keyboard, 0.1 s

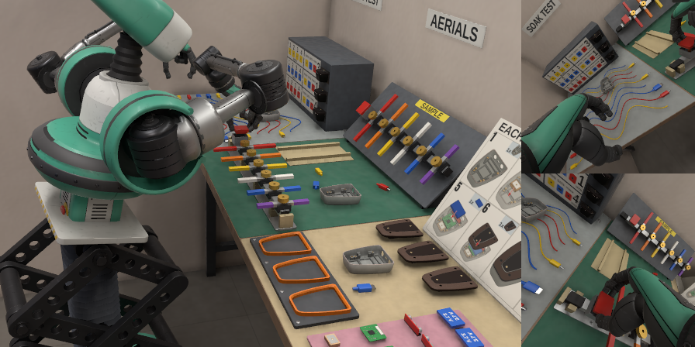R -34 576 1542, -4 100 1, 97 3 24, 34, tips 16 21 124, 24 70 125, 7 70 125, -10 43 56, -22 42 51. L -240 497 1787, 0 100 0, -96 0 -27, 52, tips 15 -13 124, 24 -80 125, 7 -81 125, -10 -40 66, -22 -39 60. Base. Camera 670, 1 42 91, 100 -4 0

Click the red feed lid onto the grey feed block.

R> f2 e1 x15
